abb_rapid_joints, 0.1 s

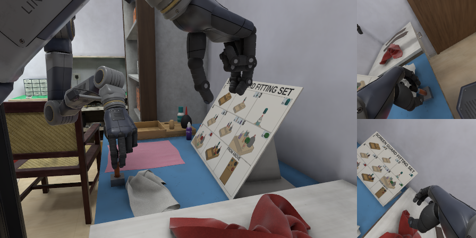R joints 92 50 -53 113 69 -86 -13, 418 -400 274, 20 4 -98, 96 18 20, 40, tips 15 19 124, 24 74 125, 6 74 125, -10 40 66, -21 39 59. L joints -91 7 40 106 14 -79 -30, 250 -133 66, 0 0 -100, -16 99 0, 26, tips 15 -26 125, 24 -67 125, 6 -67 125, -10 -40 66, -21 -39 60. Torso joints 625. Base. Camera 250 -722 310, 28 93 -23, 96 -28 0
T_ROB_R: MoveAbsJ [92.2,49.9,-52.6,112.9,68.9,-85.5,-12.7], vmax, fine, tool0;
T_ROB_R: g_MoveTo 39.8;
T_ROB_R: Set_thumb [15.0,19.1,124.1];
T_ROB_R: Set_index [23.7,74.0,125.2];
T_ROB_R: Set_middle [6.5,73.9,125.3];
T_ROB_R: Set_ring [-9.6,40.5,66.3];
T_ROB_R: Set_little [-20.9,38.8,59.3];
T_ROB_L: MoveAbsJ [-91.0,7.0,40.1,105.9,13.8,-78.8,-29.6], vmax, fine, tool0;
T_ROB_L: g_MoveTo 26.0;
T_ROB_L: Set_thumb [15.2,-26.2,124.6];
T_ROB_L: Set_index [23.5,-67.0,125.3];
T_ROB_L: Set_middle [6.3,-67.3,125.3];
T_ROB_L: Set_ring [-10.0,-40.3,66.3];
T_ROB_L: Set_little [-21.4,-39.1,59.6];
Set_torso [625.3];
Set_base [0.0,0.0,0.0];

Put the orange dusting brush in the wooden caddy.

T_ROB_R: g_MoveTo 40.0;
T_ROB_R: Set_thumb [15.2,19.5,124.2];
T_ROB_R: Set_index [23.7,73.4,125.3];
T_ROB_R: Set_middle [6.5,74.1,125.4];
T_ROB_R: Set_ring [-9.7,40.1,66.1];
T_ROB_R: Set_little [-20.7,38.8,59.3];
T_ROB_L: MoveAbsJ [-91.0,6.9,40.1,105.8,13.9,-78.6,-29.5], vmax, fine, tool0;
T_ROB_L: g_MoveTo 24.2;
T_ROB_L: Set_thumb [15.3,-29.1,124.6];
T_ROB_L: Set_index [23.5,-64.5,125.3];
T_ROB_L: Set_middle [6.3,-64.9,125.3];
T_ROB_L: Set_ring [-10.0,-40.3,66.6];
T_ROB_L: Set_little [-20.8,-38.6,59.6];
Set_base [0.1,0.0,0.0];
